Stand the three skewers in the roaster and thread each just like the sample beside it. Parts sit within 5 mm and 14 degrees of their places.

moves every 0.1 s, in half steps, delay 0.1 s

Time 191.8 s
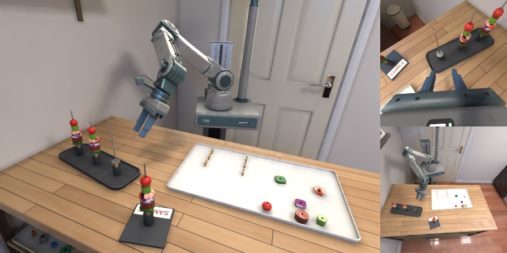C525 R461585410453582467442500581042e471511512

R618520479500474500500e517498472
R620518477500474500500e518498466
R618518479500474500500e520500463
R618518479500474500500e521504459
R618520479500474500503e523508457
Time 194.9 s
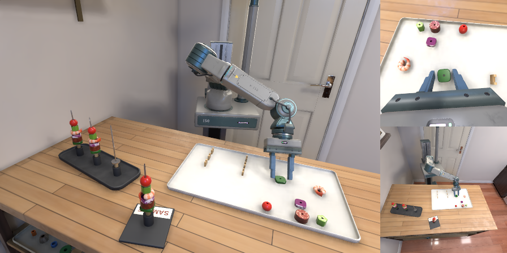C525 R577614392493582443401500512043e510530462

hold
R498500500500500500497
R500500500500500500496
hold
R500500500500500500497
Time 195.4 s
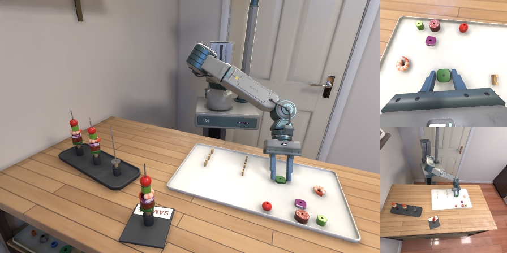C525 R577615392493582443401500512039e510530462

hold
R500500500500500500497
hold
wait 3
R498486500
R494470501
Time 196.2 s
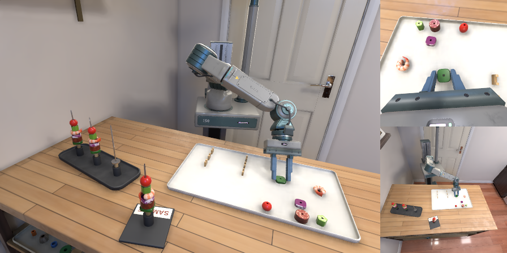C525 R577615392493582443401500512035e510530462

R482444500e481470523
R464428500e468460534
R437422500500502500500e454452548
R416426502500508500500e448452555
R400440502500520500500e452460554
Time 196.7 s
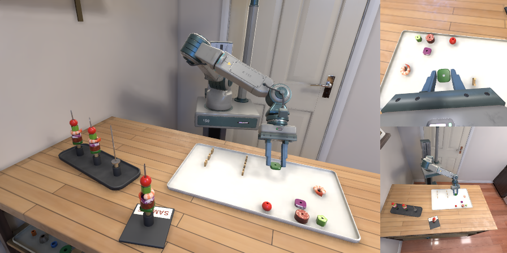C525 R568600392492582443401500513035e504522469

R391452501500532500500e463466547
R389462502500538500500e471472542
R387466502500540500500e474476537
R386470504500542500500e476480535
R386474504500542500500e480482531
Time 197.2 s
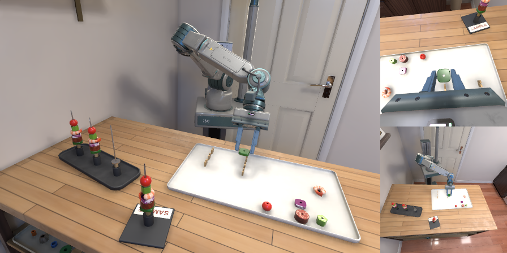C525 R537588393475582449410500544035e493513482

R386474504500540500500e481484528
R388472504500540500500e483488526
R388472506500540502500e485492522
R388474506500542502500e488494520
R388472506500542500500e488496516
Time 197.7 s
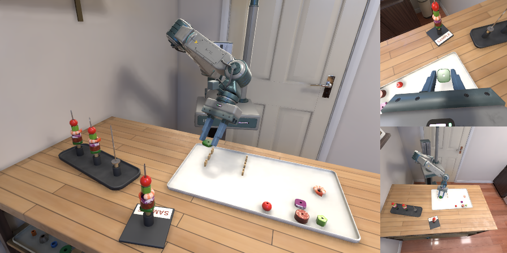C525 R512582393460582459429500570035e489510488

R386472506500542500500e487500512
R388472506500540500500e489502507
R390474505500540502500e492506503
R390474507500540502500e494508499
R390472507500540500500e495512493
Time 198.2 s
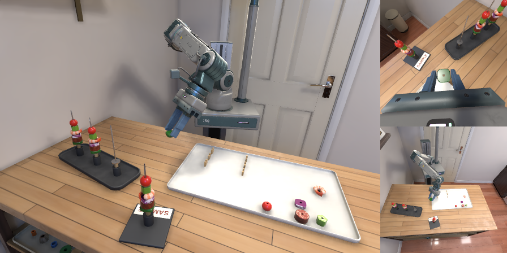C525 R483575394448582476458500591035e486510491

R390472507500540500500e495516489
R392472507500540500500e496522482
R398474504500534502500e496526482
R408478503500526502500
R432484502500514502500
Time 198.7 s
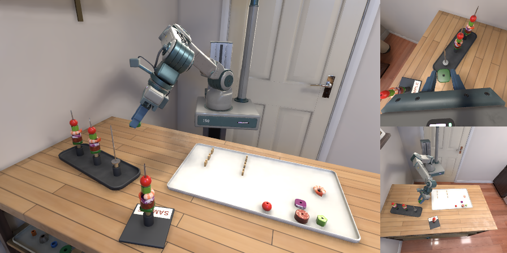C525 R456568396443582494490500599035e485515487

R458488501
R480492502
hold
hold
hold
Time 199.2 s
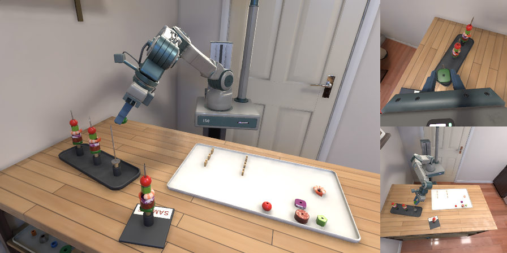C525 R448566396443582497494500600035e484517486

R488500499
R473502497
R464502498500502500500
R464504498
R474504499
R486508498
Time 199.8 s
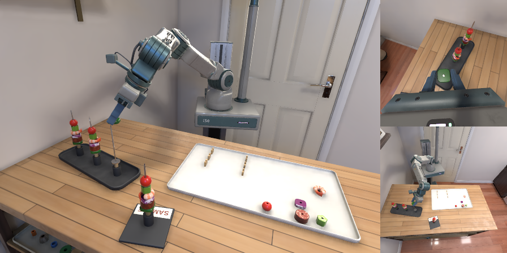C525 R442567396443582497495499600035e484519485

R494510499
R498514500
R500524502
R500538500e488514503
R500550500e484520502
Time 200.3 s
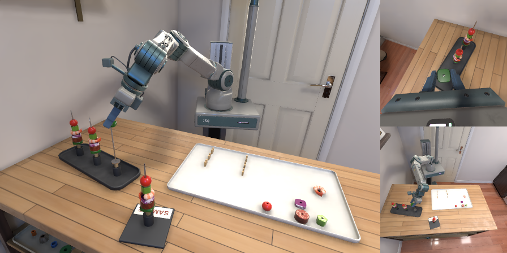C525 R440570396443582497495500600035e483521485

R500560500e484522502
R502566500e486522500
R502570500e488524497
R500570500e488526497
R498568500e488528497
